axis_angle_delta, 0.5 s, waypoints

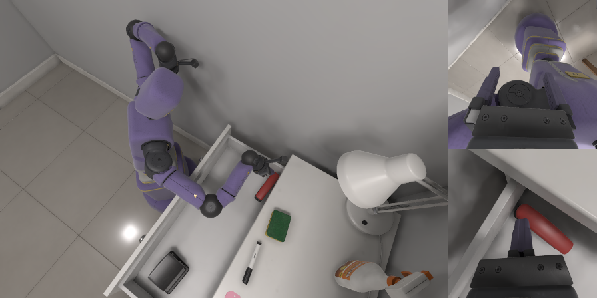R 527 -235 756, 59 -17 -79, -12 -99 12, 0. L 193 164 923, 0 0 -100, 0 -100 0, 68. Camera 255 -464 1640, 10 39 -92, 98 -21 2

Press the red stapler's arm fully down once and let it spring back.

right position: 0.3 -0.2 -0.3
left position: 0.0 0.0 -0.1; rotation: -0.02 1.00 0.05 0.2
